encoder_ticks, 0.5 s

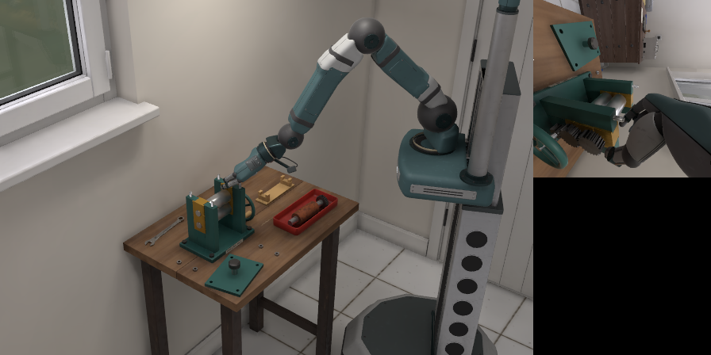R joints -21 37 114 -28 -60, 643 199 181, 65 -31 -69, 42 91 0, 27, tips 15 18 124, 15 75 125, 6 44 74. Torso joints 658. Base. Camera 168 1896 1266, 18 -84 -52, -98 -21 0
1811,2468,3349,1732,1360,27,15,18,124,15,75,125,6,44,74,658,0,0,2048

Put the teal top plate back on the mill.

1829,2275,3453,1920,1410,27,15,18,124,15,75,125,6,44,74,658,0,0,2048
